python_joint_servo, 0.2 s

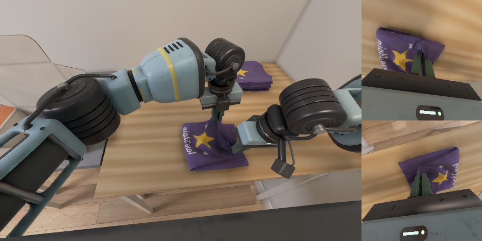R joints 113 60 -84 140 -99 79 -101, 376 -187 87, 15 21 -97, -4 98 20, 4. L joints 114 -12 -82 61 -94 90 74, 496 -157 84, -6 -12 -99, 2 -99 12, 7. Torso joints 365. Base. Head -5 52. Camera 204 -7 459, 61 -5 -79, -9 -100 0
right.servo_j([1.970, 1.054, -1.461, 2.449, -1.721, 1.387, -1.766])
right.gripper.move(0.004)
left.servo_j([1.994, -0.218, -1.433, 1.064, -1.644, 1.564, 1.284])
left.gripper.move(0.007)
torso.move(0.365)
base.move(0.000, 0.000, 0.000)
head.move(-0.088, 0.907)

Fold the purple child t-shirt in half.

right.servo_j([1.952, 1.083, -1.465, 2.450, -1.726, 1.367, -1.793])
right.gripper.move(0.001)
left.servo_j([1.982, -0.217, -1.431, 1.068, -1.654, 1.534, 1.283])
left.gripper.move(0.008)
